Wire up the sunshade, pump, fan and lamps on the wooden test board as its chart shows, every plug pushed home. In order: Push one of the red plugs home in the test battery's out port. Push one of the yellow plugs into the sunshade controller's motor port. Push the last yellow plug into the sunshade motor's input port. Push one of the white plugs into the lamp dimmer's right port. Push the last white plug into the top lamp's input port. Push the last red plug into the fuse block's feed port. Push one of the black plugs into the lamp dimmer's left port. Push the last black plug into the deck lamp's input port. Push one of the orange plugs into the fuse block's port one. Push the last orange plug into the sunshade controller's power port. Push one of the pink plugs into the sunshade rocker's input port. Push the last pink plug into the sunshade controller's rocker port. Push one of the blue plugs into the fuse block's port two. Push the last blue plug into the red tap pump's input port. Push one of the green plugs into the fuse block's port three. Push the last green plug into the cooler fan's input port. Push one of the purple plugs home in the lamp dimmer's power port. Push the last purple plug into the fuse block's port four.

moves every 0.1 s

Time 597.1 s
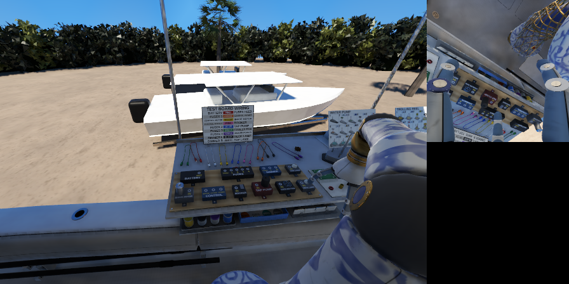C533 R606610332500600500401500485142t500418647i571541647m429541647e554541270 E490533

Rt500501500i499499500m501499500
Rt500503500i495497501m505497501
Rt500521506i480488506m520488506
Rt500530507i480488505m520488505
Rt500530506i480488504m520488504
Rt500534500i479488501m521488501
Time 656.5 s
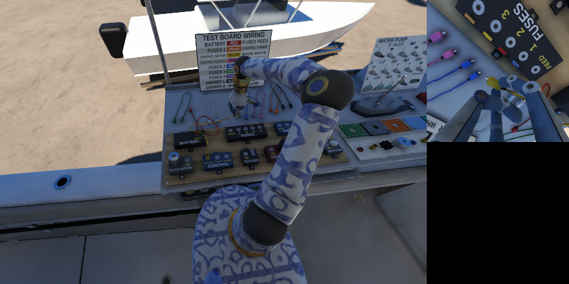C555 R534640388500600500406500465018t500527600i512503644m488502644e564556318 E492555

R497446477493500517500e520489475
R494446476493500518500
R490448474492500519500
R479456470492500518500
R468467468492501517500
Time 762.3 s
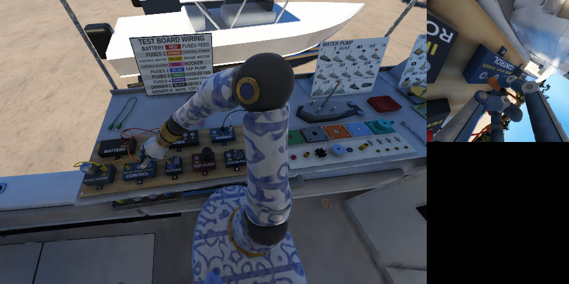C555 R433644324433572482431430481019t500528601i512502644m488503644e523541304 E492555

R500508501
R502504500
R503502501
R505500502501500497500
R507500502501500495500
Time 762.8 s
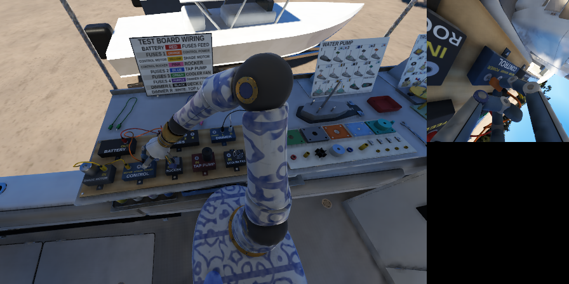C555 R435645325435574482429432481020t500528601i512505644m488506644e523541305 E492555

R508500502502500491500
R508500503503500488500
R504500502504500489500
R501500501503500491500
R501500500502500494500
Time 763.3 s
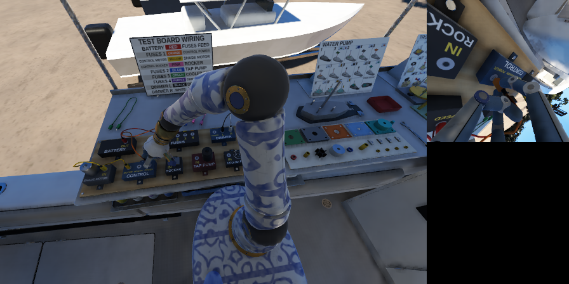C555 R437645326448584486419446478020t500528601i512505644m488507645e519538298 E492555

hold
hold
hold
hold
R501503500
R501504500
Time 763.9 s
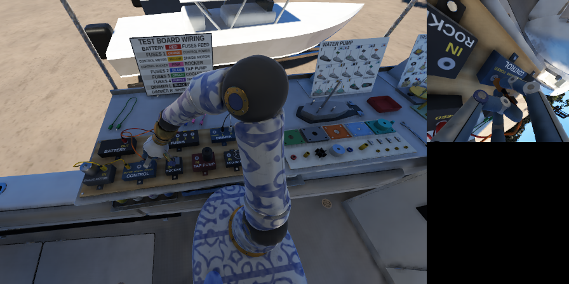C555 R437645325448585486419447478021t500528601i512505644m488507645e518538297 E492555

R501506500
R500507500
R500507500
R500508500
R500508501
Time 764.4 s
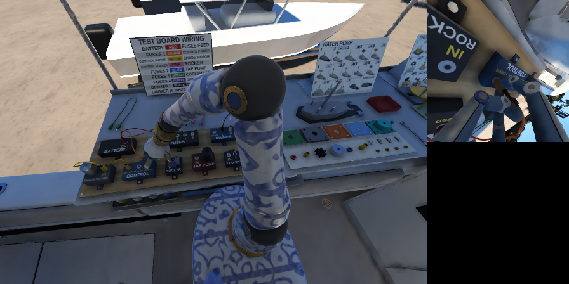C555 R437647326448584486419446478021t500528601i512506644m489509644e518539298 E492555

R500508500
R500508500
R499509500
hold
hold
hold
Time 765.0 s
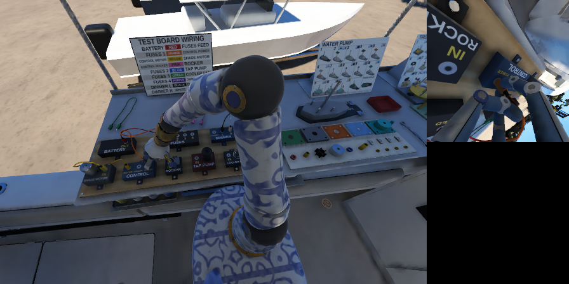C555 R437648326448584486419446478022t500528601i512506644m489510644e517539300 E492555

R499507499
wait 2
Rt500500499i508505499m492504500
Rm492505499
Ri508504498m492505498
Rt500500501i508504500m494503499
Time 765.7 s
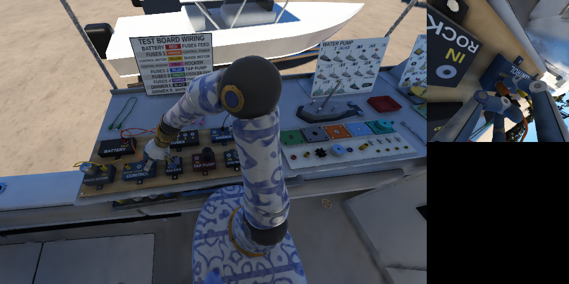C555 R437649325449585486418447478032t500528600i518510643m482514643e517540300 E492555

Rt500500502i501500502m500498502
Ri497499503m503495503
Ri495497502m505495502
R500500500i496498502m503497502
hold
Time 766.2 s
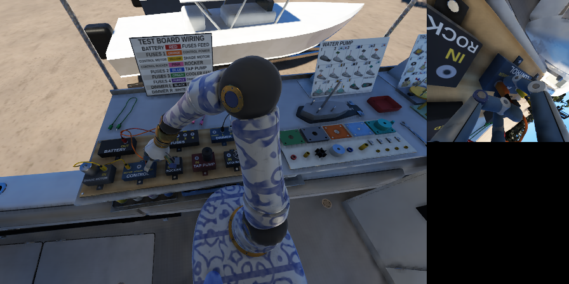C555 R437649325449585486418447478029t500528602i517510645m484510645e517540300 E492555

hold
hold
R504487501500500499500
R509473503500501497500
R513460505502502491500
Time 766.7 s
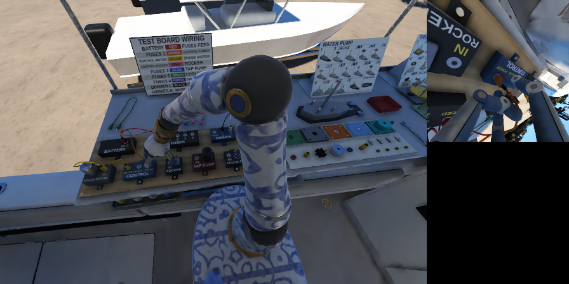C555 R440642326452587487416450478028t500528602i517509646m484510646e518537295 E492555

R515452509504504484500
R518451516504510478500
R523456525504517475500
R526469536502524478500
R527482544501530483500
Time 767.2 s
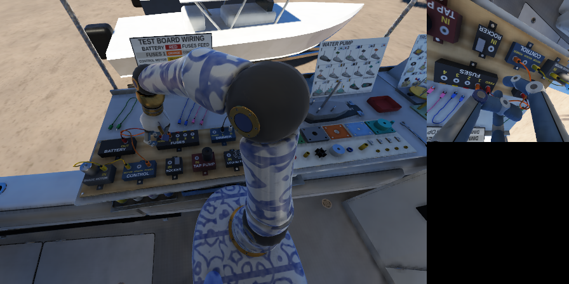C555 R453620340485599500401485505028t500528602i516509646m484510646e519534285 E492555

R527492548499533488500
R527498549498534490500
R526500549497534491500
R526501549497533492500
R526501549496533493500
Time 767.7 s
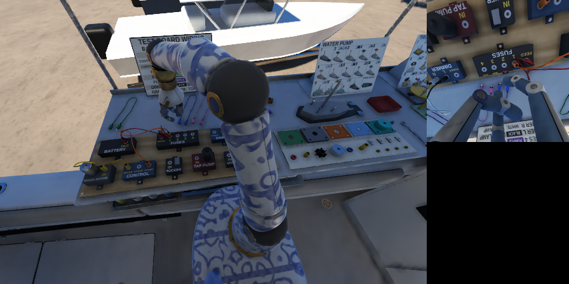C555 R468619365502600498422503563028t500528602i516509646m484510646e512540298 E492555

R525503549495533494500
R521509547495533495500
R517517544495534496500
R513526539495534497500
R509534536496533498500
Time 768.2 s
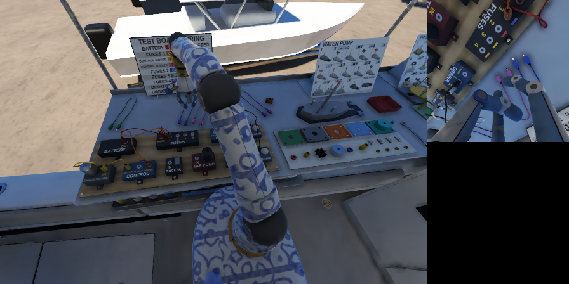C555 R478625386505599486470515594028t500528602i516509646m484510646e506558321 E492555

R505540531497531499500
R501541525497528500500
R500535520498523501500
R500526514499517501500
R500514507499509501500
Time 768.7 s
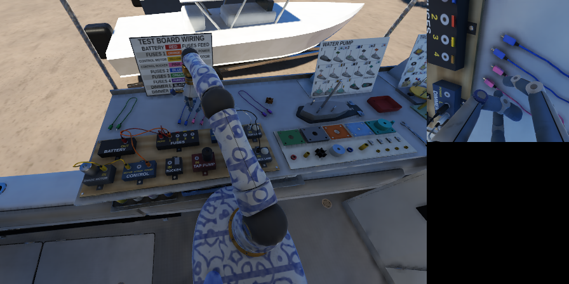C555 R479645399497598479518521596028t500528602i516509646m484510646e506578334 E492555

R499505502500503501500
hold
hold
hold
hold
hold
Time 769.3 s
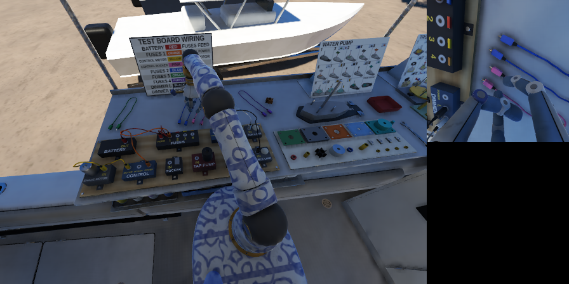C555 R479645400496598479519521596028t500528602i516509646m484510646e506579335 E492555

R499514497497500500500
R498528494495499501500
R498530494494499501500
R499522495495500501500
R500513497
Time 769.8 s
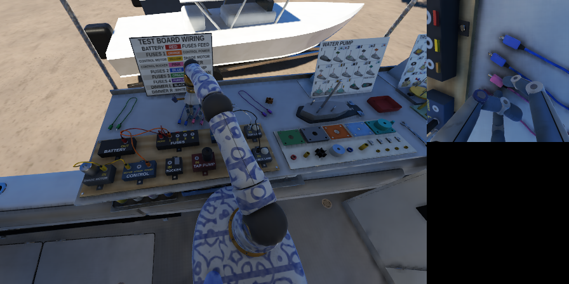C555 R478656397495596472518529594028t500528602i516509646m484510646e506586338 E492555

hold
hold
hold
Ri491495500m508495500
Ri483490490m517490490
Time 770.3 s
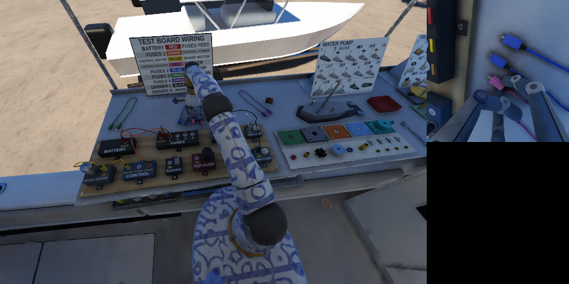C555 R478658397495596471518529594026t500528602i515509647m485509647e506586338 E492555

Ri483490490m517490490
Ri482492489m518491489
Ri480498489m519495489
Ri478501488m521498488
Rm521499489
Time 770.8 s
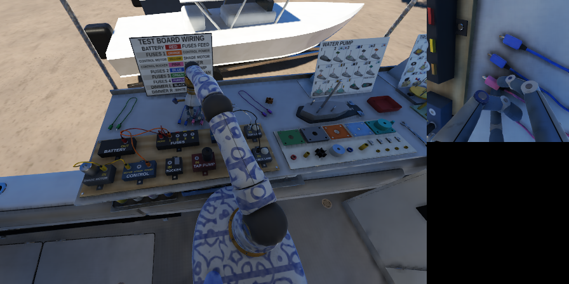C555 R478658397495596471518529594019t500528602i512500643m488502644e506586338 E492555

Rt500500499
Ri479500489m521498488
hold
hold
R499487498501495500500
R499473496502490500500
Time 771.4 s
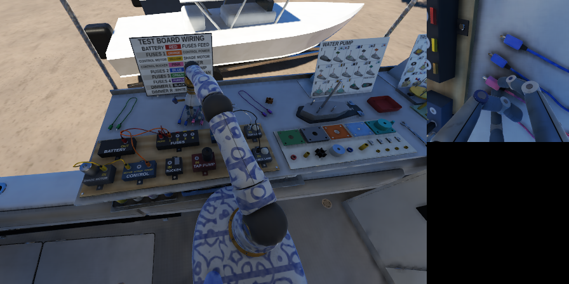C555 R478656396495596472515529595019t500528601i512501643m488503644e506585337 E492555

R498460493503486500500
R498452491503483500500
R497446490504481500500
R497444489504480500500
R496446483505476500500
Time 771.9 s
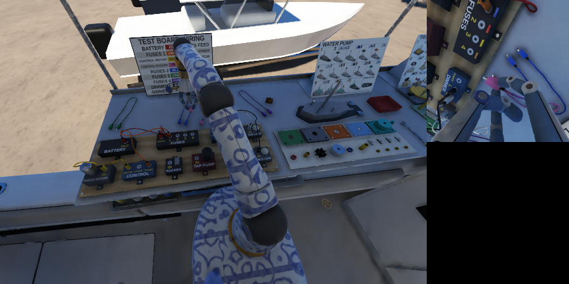C555 R477629392503598479484521596019t500528601i512501643m488503644e505571330 E492555

R494451476506473501500
R491462467507471503500
R488475459508470505500
R486487454508470506500
R485495451508470507500
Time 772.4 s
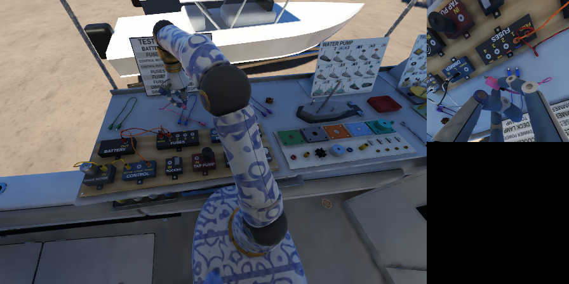C555 R471612374503600496435505575019t500528601i512501643m488503644e509546307 E492555

R486499451507470508500
R486500450506470509500
R485500451505470510500
R485502452504470511500
R486509455502472515500
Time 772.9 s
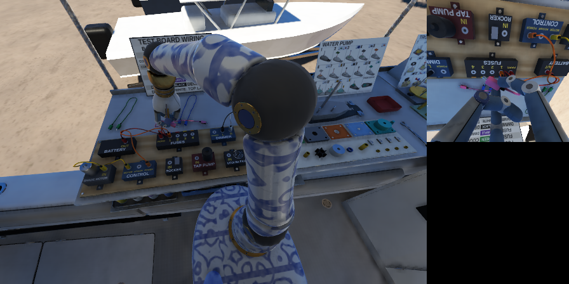C555 R463613350487599506406486533019t500528601i512501643m488503644e522533283 E492555

R488517458501474519500
R490528464500478523500
R492537471499483527500
R495542481497489528500
R498542488497494526500
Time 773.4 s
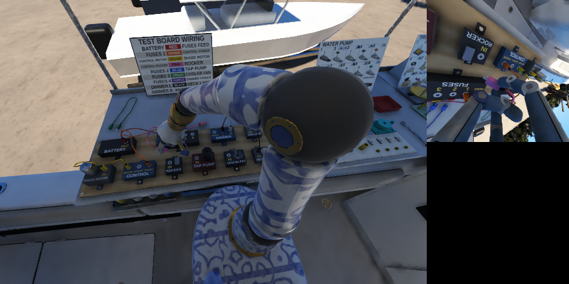C555 R455629329445583495417445492019t500528601i512501643m488503644e527531278 E492555

R499536493497497521500
R500527496497499516500e491509532
R500515499499500510500
R499505501500500504500
hold
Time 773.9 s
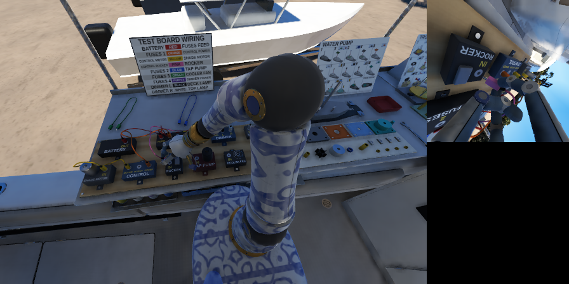C555 R454641326427567491433426491019t500528601i512501643m488503644e525534290 E492555

R500499500
hold
hold
hold
hold
R500505501
